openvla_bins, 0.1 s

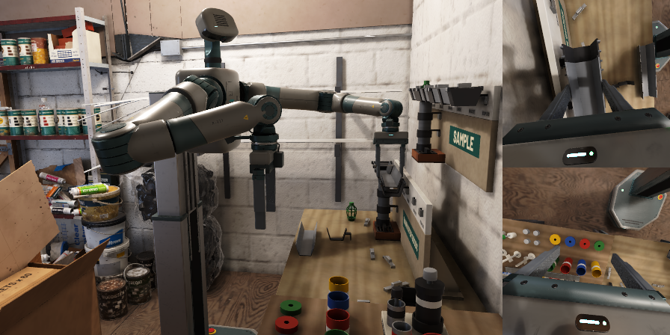R 37 118 994, 3 98 18, 22 -19 96, 128. L 548 25 1582, -2 100 0, -97 -2 22, 75. Base. Camera 640, -3 -98 -18

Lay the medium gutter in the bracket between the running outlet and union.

128 128 128 128 128 128 255 128 131 128 128 128 128 138 128 128 128
